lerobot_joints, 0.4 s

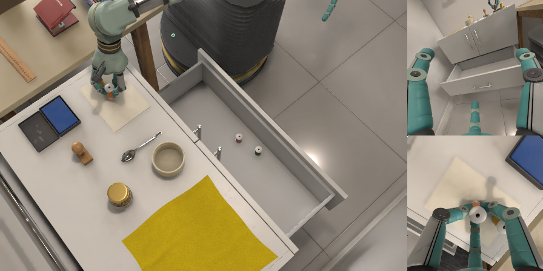R joints 130 15 85 88 -90 -84 92, 306 -687 535, 17 -30 -94, -98 -12 -14, 13, tips 0 -12 146, 15 9 146, -12 7 146. L joints 26 32 -7 122 -97 78 -139, 431 86 439, 16 -98 -7, -98 -17 13, 142, tips 0 82 147, 71 -41 147, -71 -41 147. Torso joints 19. Camera 906 -859 1590, -28 25 -93, 65 76 0
{"right_j1.pos": 130.3, "right_j2.pos": 14.8, "right_j3.pos": 85.2, "right_j4.pos": 88.3, "right_j5.pos": -90.1, "right_j6.pos": -83.8, "right_j7.pos": 92.2, "right_grip.pos": 9, "right_thumb_x.pos": 0.0, "right_thumb_y.pos": -11.7, "right_thumb_z.pos": 145.9, "right_index_x.pos": 14.5, "right_index_y.pos": 8.9, "right_index_z.pos": 145.8, "right_middle_x.pos": -12.3, "right_middle_y.pos": 7.1, "right_middle_z.pos": 146.0, "left_j1.pos": 25.9, "left_j2.pos": 32.2, "left_j3.pos": -6.8, "left_j4.pos": 122.0, "left_j5.pos": -97.5, "left_j6.pos": 77.9, "left_j7.pos": -139.3, "left_grip.pos": 100, "left_thumb_x.pos": 0.0, "left_thumb_y.pos": 82.0, "left_thumb_z.pos": 146.6, "left_index_x.pos": 71.1, "left_index_y.pos": -41.0, "left_index_z.pos": 146.5, "left_middle_x.pos": -71.1, "left_middle_y.pos": -41.1, "left_middle_z.pos": 146.5, "t1.pos": 19.1}

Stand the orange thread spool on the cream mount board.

{"right_j1.pos": 129.3, "right_j2.pos": 14.9, "right_j3.pos": 85.7, "right_j4.pos": 89.6, "right_j5.pos": -89.2, "right_j6.pos": -82.8, "right_j7.pos": 90.7, "right_grip.pos": 0, "right_thumb_x.pos": 0.0, "right_thumb_y.pos": -11.7, "right_thumb_z.pos": 145.5, "right_index_x.pos": 13.5, "right_index_y.pos": 7.9, "right_index_z.pos": 145.3, "right_middle_x.pos": -11.8, "right_middle_y.pos": 6.6, "right_middle_z.pos": 145.5, "left_j1.pos": 25.9, "left_j2.pos": 32.2, "left_j3.pos": -6.8, "left_j4.pos": 122.0, "left_j5.pos": -97.4, "left_j6.pos": 77.9, "left_j7.pos": -139.3, "left_grip.pos": 100, "left_thumb_x.pos": 0.0, "left_thumb_y.pos": 82.0, "left_thumb_z.pos": 146.6, "left_index_x.pos": 71.1, "left_index_y.pos": -41.0, "left_index_z.pos": 146.5, "left_middle_x.pos": -71.1, "left_middle_y.pos": -41.1, "left_middle_z.pos": 146.5, "t1.pos": 19.1}
